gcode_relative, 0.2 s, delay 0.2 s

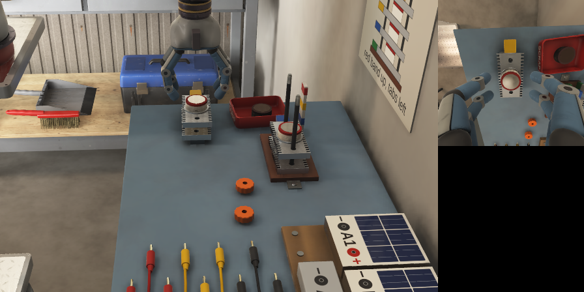R 665 -67 933, 1 0 -100, 100 0 1, 66, tips 18 -41 147, 18 41 146, -18 41 146, -18 -41 146. Camera 630 -1082 1455, 7 84 -54, 100 -7 1

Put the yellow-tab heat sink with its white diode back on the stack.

G91 G1 X-0.6 Y-1.1 Z-14.2 A0.0 B0.0 C-0.5 S66.3
